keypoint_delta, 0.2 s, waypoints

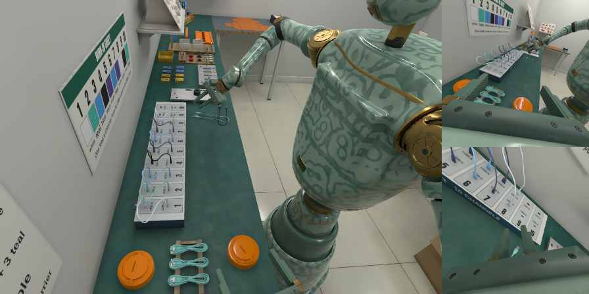R -53 584 942, -75 67 -4, -57 -61 55, 23. L 96 490 199, -36 20 91, 93 1 37, 110. Base. Camera 717, 6 66 75, 100 -9 0

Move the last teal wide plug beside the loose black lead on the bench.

R508496512504506519497497491 L500500500 B500500500
